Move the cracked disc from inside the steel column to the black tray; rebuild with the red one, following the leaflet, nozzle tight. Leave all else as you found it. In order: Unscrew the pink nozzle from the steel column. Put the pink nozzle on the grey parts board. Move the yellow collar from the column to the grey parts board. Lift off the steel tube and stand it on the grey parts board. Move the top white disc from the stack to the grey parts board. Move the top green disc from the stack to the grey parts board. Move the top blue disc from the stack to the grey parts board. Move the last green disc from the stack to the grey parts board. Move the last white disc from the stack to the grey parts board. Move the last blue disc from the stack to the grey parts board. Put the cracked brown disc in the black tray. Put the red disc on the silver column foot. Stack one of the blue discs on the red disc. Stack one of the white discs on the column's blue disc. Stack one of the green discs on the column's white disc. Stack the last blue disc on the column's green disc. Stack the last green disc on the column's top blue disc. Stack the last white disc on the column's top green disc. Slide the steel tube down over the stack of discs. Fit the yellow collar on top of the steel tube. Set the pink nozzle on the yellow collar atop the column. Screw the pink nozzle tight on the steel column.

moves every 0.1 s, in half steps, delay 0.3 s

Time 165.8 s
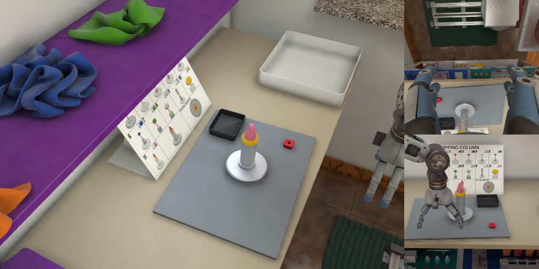C545 R609682399500600501454501411126t518426647i518574647m482574647r482426647e594581314

hold
B500496503
B500486511
B500471522
B499457532
B498447540
B497440546
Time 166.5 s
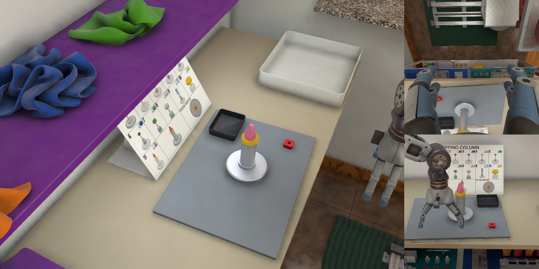C545 R608682401500600501456501410126t518426647i518574647m482574647r482426647e595581315

B495438548
B492439547
B491445543
B491454536
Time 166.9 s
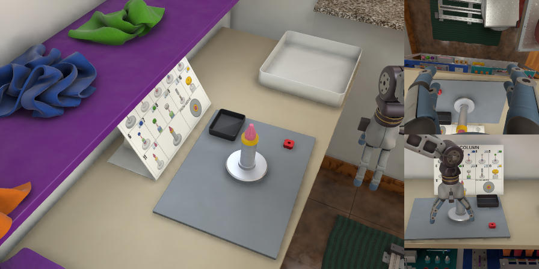C545 R603682414500600501467501406126t518426647i518574647m482574647r482426647e600581326

B492466527
B495479517
hold
hold
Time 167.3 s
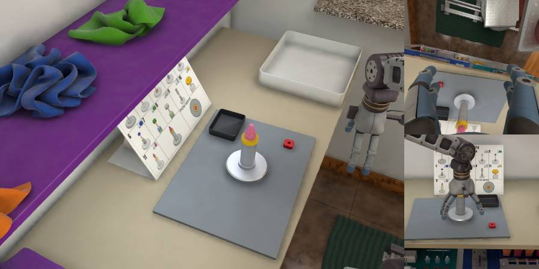C545 R601682425500600501479501402126t518426647i518574647m482574647r482426647e608581338

hold
hold
hold
R493482504500506500500t500501500
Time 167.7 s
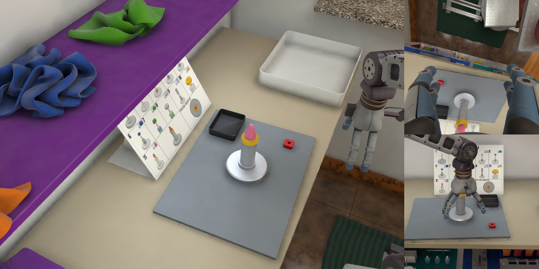C545 R600682427500600501481501402126t518426647i518574647m482574647r482426647e610581341

R481464508500514500500t500504500i500496500m500496500r500504500
R458458519500532500500t500507500i500493500m500493500r500507500
R436464529500550500500t500509500i500490500m500490500r500510500
R418474536499562498500t500510500i500490500m500490500r500510500
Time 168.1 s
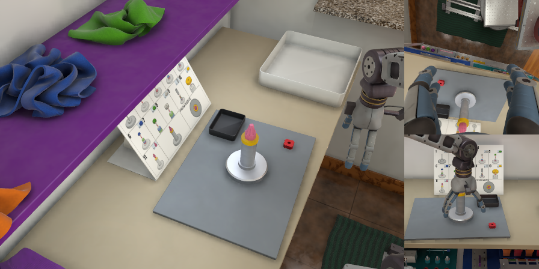C545 R599679427500600501478501403126t518427647i518574647m482574647r482426647e610581340

R411482537500568500500t500506500i500498500m500498500r500502500
R408490539500572500500t500504502i500490502m500490502r500510502
R408492539498574501500t500495500i500500499m500500499r500500499
R405496542498576501500t500498499i500498499m500498499r500502499
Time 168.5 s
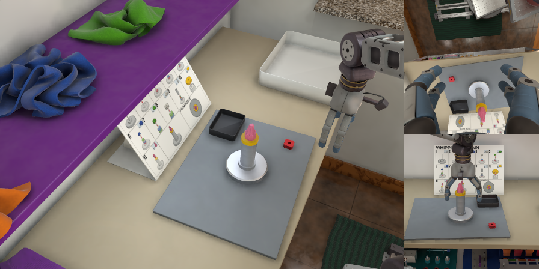C545 R585672434501600501443501418107t518439647i518562647m482562647r482438647e608582345

R405494542501576502500t500502499i500500499m500500499r500500499
R404496540501574502500i500498500m500498500r500502500
R405496539501574502500t500515501i500479501m500479501r500521501
R406496541500572500500t500501500i500500499m500500499r500500499
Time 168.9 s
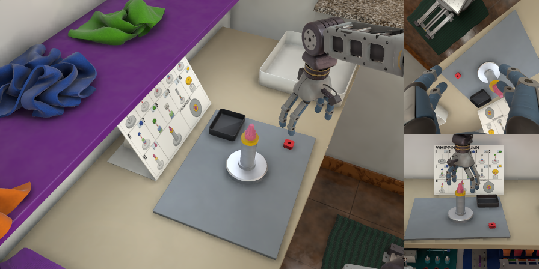C545 R565670442501600500409501459106t518437647i518559647m482559647r482441647e601584357

R412496538500568500500t500498499i500504499m500504499r500496499
R432498530501554502500i500510499m500510499r500490499
R452500521501538502500
R475500510501522502500
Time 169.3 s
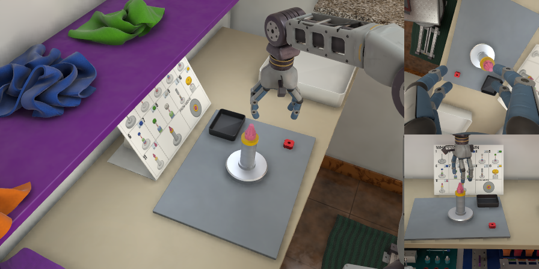C545 R545669450501600500401501511089t518445647i518551647m482551647r482449647e591589369

hold
hold
hold
hold
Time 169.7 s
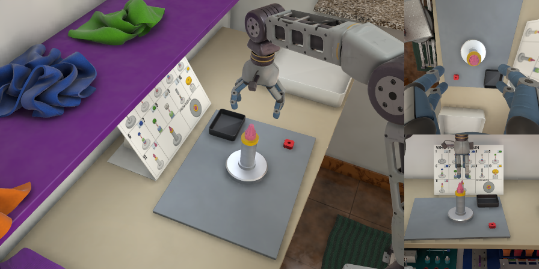C545 R536669454500600500406500535100t518442646i518557647m482557647r482443647e585593375

hold
hold
hold
R502500499
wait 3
R500504500500530500500t500507500i500497500m500497500r500503500
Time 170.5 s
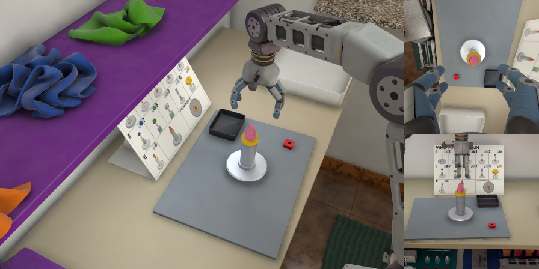C545 R536669454500600500406500535100t518442646i518557647m482557647r482443647e585592375

R497508500500564500500t500510500i500493500m500493500r500507500
R497512500500592500500t500512500i500490500m500490500r500510500
R497512500500608500500t500508500i500489500m500489500r500511500
R499512498499616498500i500489500m500489500r500511500
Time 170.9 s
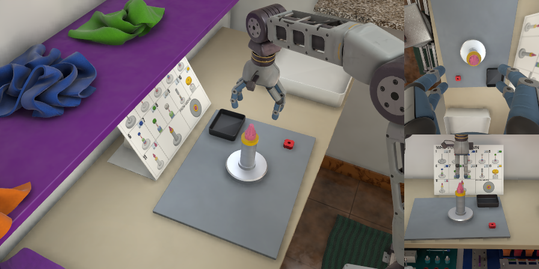C545 R536669454500600500412500548094t518446646i518556647m482556647r482444647e585592375

R499512498499618498500t500503500i500495500m500495500r500505500
R499514498502620499500t500504500i500496500m500496500r500504500
R499512498502618499500t500501500i500489499m500489499r500511499
R496512498500618500500i500499500m500499500r500501500
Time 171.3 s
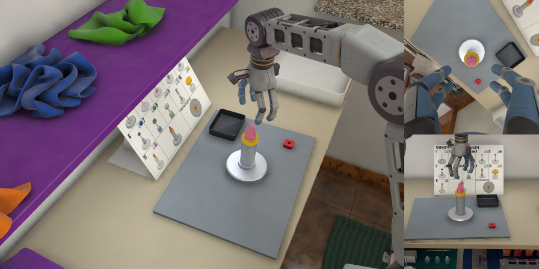C545 R535672454500600500472500596072t518456646i518543647m482543647r482457647e585593375

R497512500500618500500t500502500i500498500m500498500r500502500
R497514500502618499500t500502500i500504500m500504500r500496500
R499514498500618497500i500502500m500502500r500498500
R497514497500618500500
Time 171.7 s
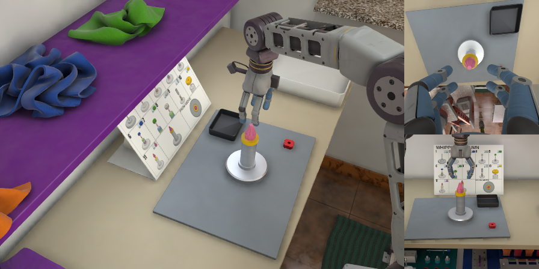C545 R535675454500600500555500583065t518457646i518538646m482538646r482462646e584593376

R497512500500618500500
R497512500502618499500
R497512500500616497500
R499510498500602500500
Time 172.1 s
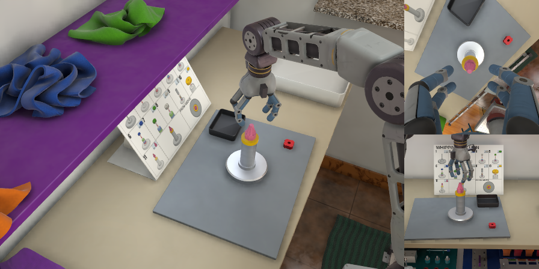C545 R534678453500600500599500512065t518459646i518540646m482540646r482460646e584593376

R499510498500582500500
R499506498500546500500
R500502500500516500500
hold
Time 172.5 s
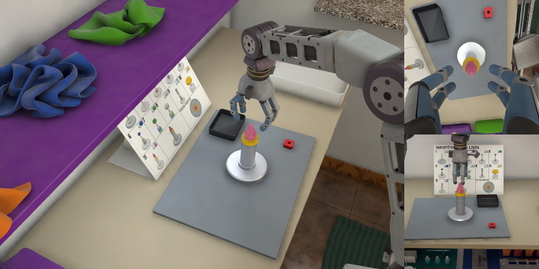C545 R534680453500600500579500439065t518459646i518540646m482540646r482460646e583594377

R500500500
hold
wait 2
R499518498t500503500i500496500m500496500r500504500
R497538500t500507500i500493500m500493500r500507500
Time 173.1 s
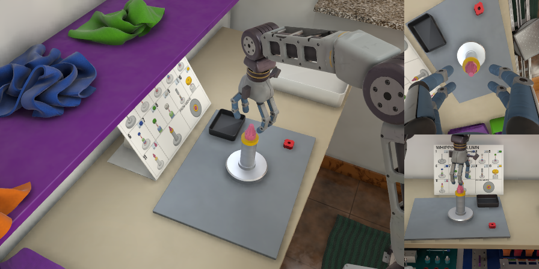C545 R534681453500600500570500429065t518459646i518540646m482540646r482460646e583594377

R497554500t500510500i500490500m500490500r500510500
R499556498t500511500i500489500m500489500r500511500
R500548500t500511500i500488500m500488500r500512500
R502532499t500511500i500488500m500488500r500512500
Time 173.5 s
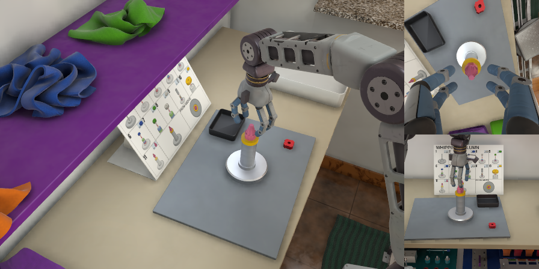C545 R533686453500600500570500429056t518464647i518536646m482536646r482464646e583594378

R502514499t500511500i500488500m500488500r500512500
R500504500t500511500i500488500m500488500r500512500
Rt500503499i500496499m500496499r500504499
R500500500t500506498i500491497m500491497r500509497
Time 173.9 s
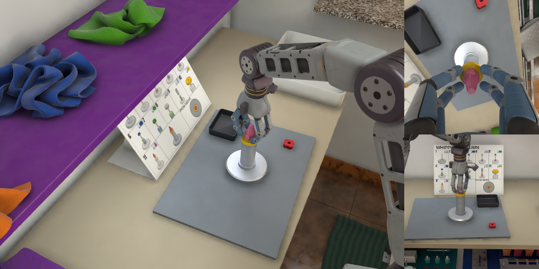C545 R533695453500600500570500429028t518478647i518522647m482522647r482478647e581596380

Rt500502500i500498500m500498500r500502500
Rt500501500i500498500m500498500r500503500
Rt500504498i500494497m500493497r500508497
R500500500500492500500t500507497i500490496m500489495r500511495
R500500500500454500500m500490496
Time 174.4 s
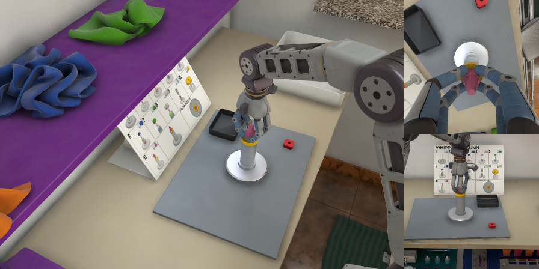C545 R533695453500600500570500429011t518486646i518513646m482514646r482486646e581596380

R500500500500412500500t500505498i500492497
R500498500500390500500m500492497
R500498500500386500500t500505498i500491497m500491497r500510496
R500498500498384501500t500506498i500489496m500489496r500512495
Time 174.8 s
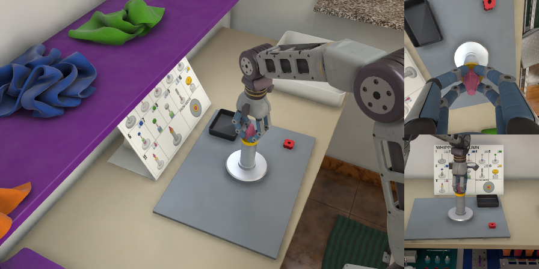C545 R533695453500600500579500439008t519487645i518512645m482512645r482487646e581596380

R500500500498384501500t500507497i500488495m500488495r500514494
R500500500500386503500t499508497i500487495m500487495
R500498500500386503500
R500498500500384500500
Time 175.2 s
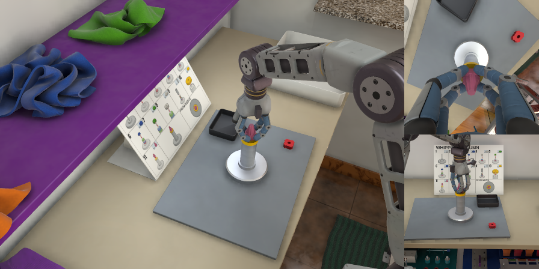C545 R533695453500600500597500526008t519488645i518511645m482511645r482487646e581596380

R500500500500384500500
R500500497498384501500i500488494
R502500499498386501500
R502500499500386500500
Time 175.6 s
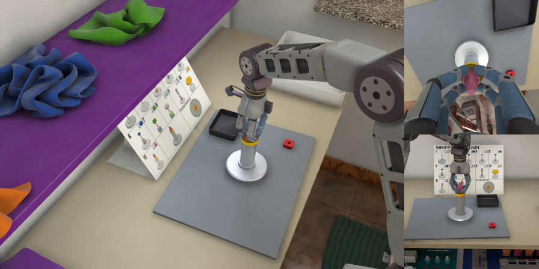C545 R533695453500600500554500584007t519488645i518511645m482511645r482488646e581596380

R502498499500384500500
R502498499498384501500
R502500499498384501500
R502500499498386501500
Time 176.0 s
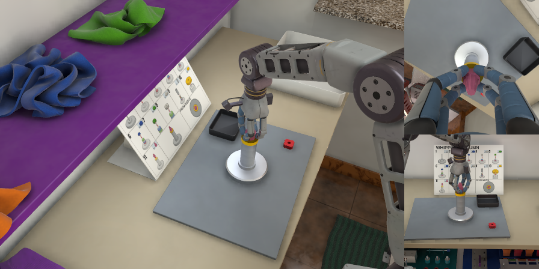C545 R533695453500600500464500593007t519488645i518511645m482511646r482488645e581596380

R502498499500386500500
R502498499500384500500
R502500499500384500500
R502500499498386501500
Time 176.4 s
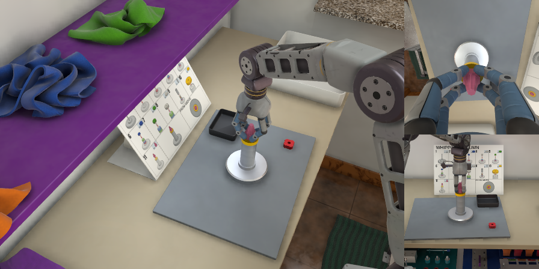C545 R533695453500600500406500535007t519488645i518511645m482511646r482488645e581596380

R502498499498386501500
R502498499500384500500
R502500499500384500500
R500500500500384500500
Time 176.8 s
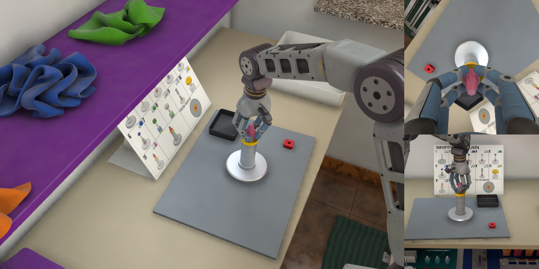C545 R533695453500600500411500454007t519488645i518511645m482511646r482488645e581596380

R501498502500384500500
R501498502500386500500
R500500500500394500500
R500500500500432500500
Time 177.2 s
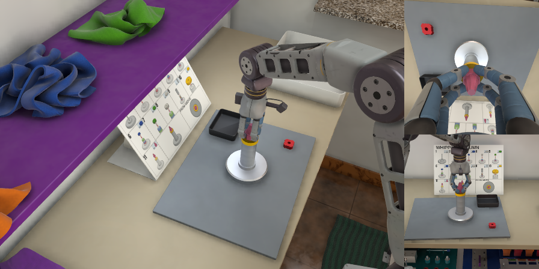C545 R533695453500600500476500403007t519488645i518511645m482511646r482488645e581596380

R500498500500472500500
Rt500506497i500490496m500490495r500511495
Rt500504498i500492497m500492496r500509496
R500500500500502500500t500503499i500494498m500494498r500507498
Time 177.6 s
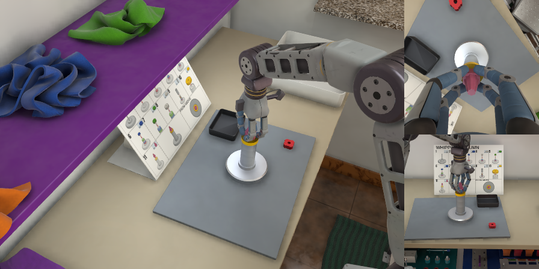C545 R533695453500600500536500407007t519488645i518511645m482511646r482488645e581596380

R500500500500504500500t500501499i500498499m500498499r500502499
R500500500500506500500t499500500i500500499m500500501r500500499
R500500500500506500500i500501500r500499500
R500500500500506500500t500499500m500501500
R500500500500508500500i500501500r500499500
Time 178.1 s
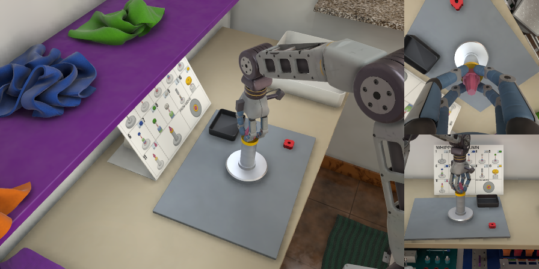C545 R533694453500600500536500407009t519487646i518512645m482512646r482487646e581596380

R500500500500516500500t500497500i500503500m500503499r500497500
R500500500500554500500t500494500i500507500m500507500r500493500
R500500500500596500500t500493501i500509501m500509500r500492501
R500500500499616498500t500496501i500506501m500506501r500495501
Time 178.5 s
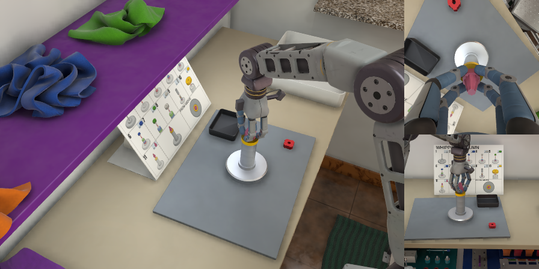C545 R533694453500600500531500405011t519486646i518513645m482514646r482486646e581596380

R500500500500620497500m500502501
R500500500500622497500
R500500500500622500500
R501500502500622500500
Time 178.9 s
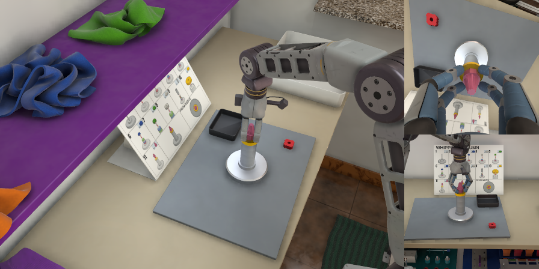C545 R533694453500600500473500404026t519479646i518521646m482521646r482479646e581596380

R500500500502622499500
R500500500502624499500
R500500500500624500500
R500500500500622500500
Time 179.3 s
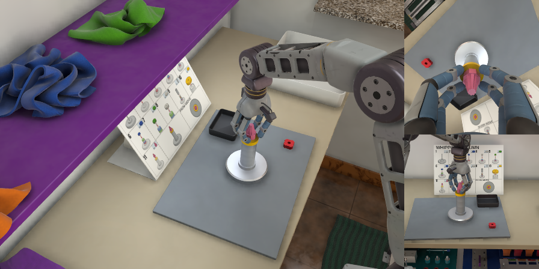C545 R533694453500600500408500460027t519479647i518521646m482521647r482479647e581596380

R500500500499622498500
R500500500499622498500
R500500500502622499500
R500500500502622499500
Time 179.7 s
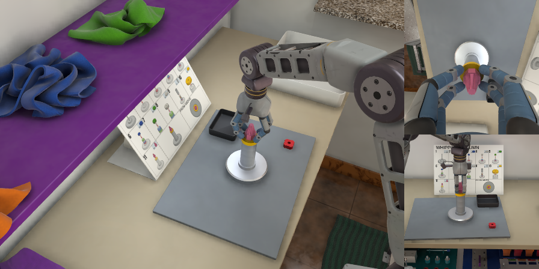C545 R533694453500600500412500547027t519479647i518521646m482521647r482479647e581596380

R500500500500622500500
R500500500500622500500
R500500500502622499500
R500500500502622499500
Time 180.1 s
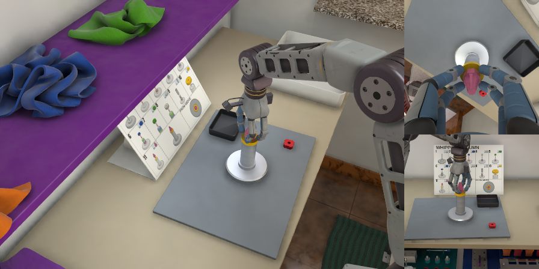C545 R533694453500600500481500598027t519479647i518521646m482521647r482479647e581596380

R500500500500622500500
R500500500500622500500
R500500500499622498500
R500500500500622497500
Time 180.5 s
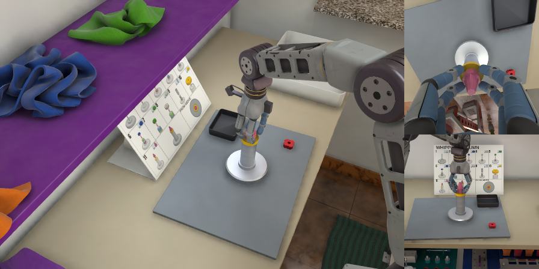C545 R533694453500600500564500576027t519479647i518521646m482521647r482479647e581596380

R500500500502622499500
R500500500502622499500
R500500500500614500500
R500500500500574500500
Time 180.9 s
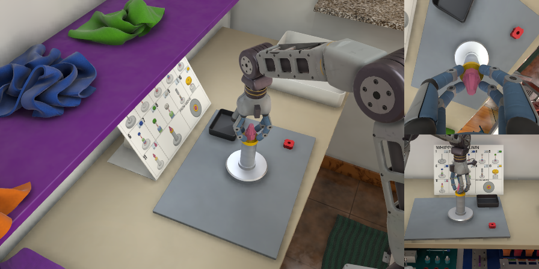C545 R533694453500600500600500498027t519479647i518521646m482521647r482479647e581596380

hold
hold
hold
R500500500500498500500t500504500i500497500m500496500r500503500
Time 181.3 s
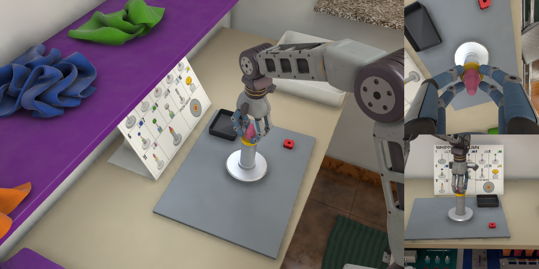C545 R533694453500600500571500430027t519479647i518521646m482521647r482479647e581596380

R500500500500494500500t500505500i500494500m500494500r500505500
R500500500500492500500t500505500i500496500m500494500r500505500
R500500500500492500500t500505500i500496500m500494500r500505500
R500500500500494500500t500504500i500496500r500505500
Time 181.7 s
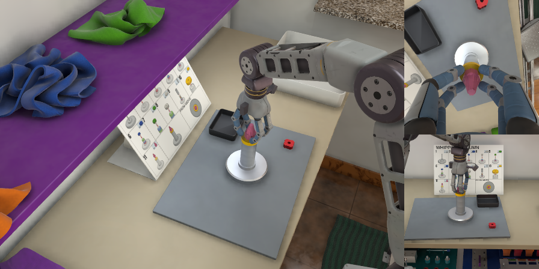C545 R533694453500600500571500429023t519481647i518520646m482520647r482480647e581596380

R500500500500486500500i500496500m500499499
R500500500500446500500t500503499i500498499m500495498r500504499
R500500500500404500500t500507497i500493497m500488495r500509496
R500500500498384501500t500508496i500491496m500487495r500511495
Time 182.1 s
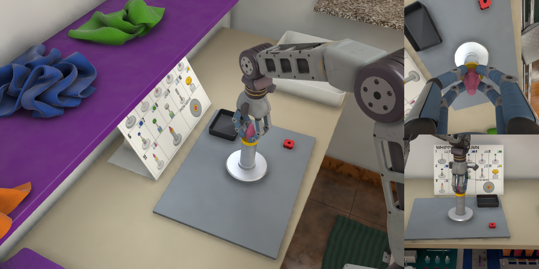C545 R533694453500600500575500434013t519486647i518515646m482515648r482485647e581596380

R500500500498378501500t499508497i500490496m500486495r500512495
R500498500500378500500t499508497i500490496m500485494r500512495
R500498500501378502500t499509496i500489495m500484493r500514494
R500498500500378503500
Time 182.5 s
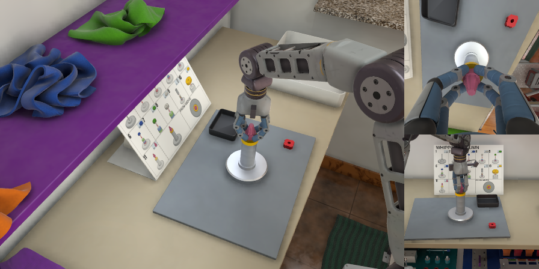C545 R533695453500600500600500496007t520489646i518512645m482512646r482488646e581596380

R502498499498376501500
R502498499500376500500
R502498499500378500500
R502498499498378501500
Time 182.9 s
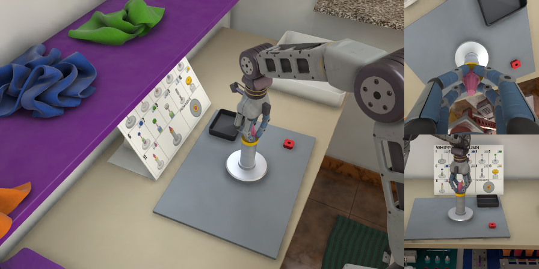C545 R533695453500600500566500575006t520489646i518511645m482512646r482488645e581596380

R502498499498378501500
R502498499498378501500
R502498499500378500500
R502498499500378500500
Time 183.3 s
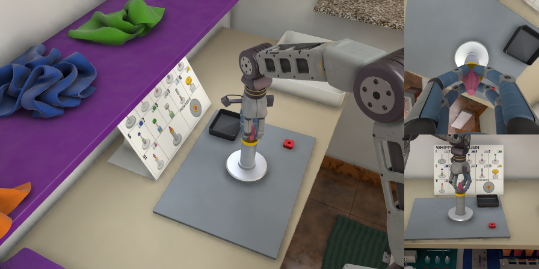C545 R533694453500600500483500598006t520489646i518511645m482512646r482489645e581596380

R502498499498378501500
R502498499498376501500
R502498499498376501500
R502498499500378500500
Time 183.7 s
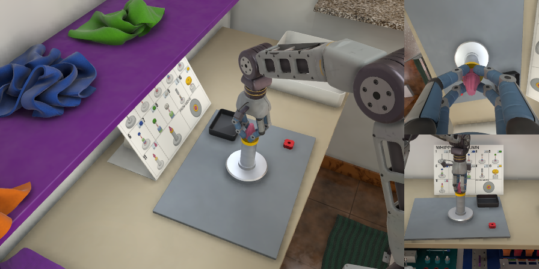C545 R533694453500600500413500548006t520489646i518511645m482512646r482489645e581596380

R502498499500378500500
R502498499498378501500
R502498499498378501500
R502498499500378500500
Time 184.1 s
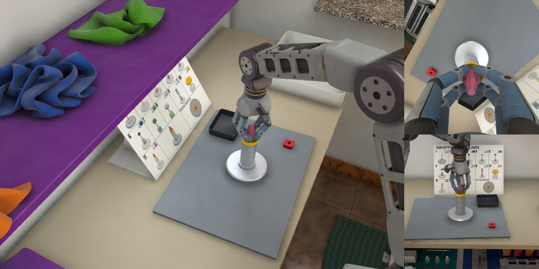C545 R533694453500600500407500462005t520489646i518511645m482512646r482489645e581596380

R501498502500378500500
R501498502500378500500
R500498500500386500500
R500498500500426500500
